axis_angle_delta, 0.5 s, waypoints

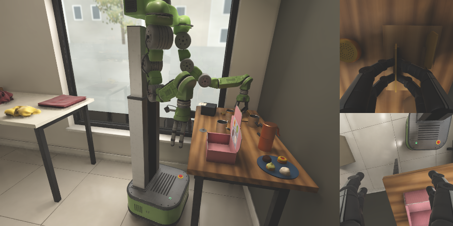R 277 -366 923, 0 0 -100, 0 100 0, 126, tips 18 -74 147, 18 74 147, -18 74 147, -18 -74 147. L 541 350 845, 1 0 -100, 98 18 1, 0, tips 18 5 147, 18 -8 146, -18 -7 146, -18 6 146. Base. Camera 475 -1053 1308, -33 87 -35, 93 36 3

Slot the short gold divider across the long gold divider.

right position: 0.0 0.0 0.0; rotation: -0.08 -1.00 0.01 0.1
left position: 1.4 0.2 4.2; rotation: 0.00 0.00 -1.00 18.5; thumb: 0.0 -1.2 -0.6; index: 0.0 1.6 -0.8; middle: 0.0 1.6 -0.8; ring: 0.0 -1.3 -0.7
base: 0.0 0.0 0.0
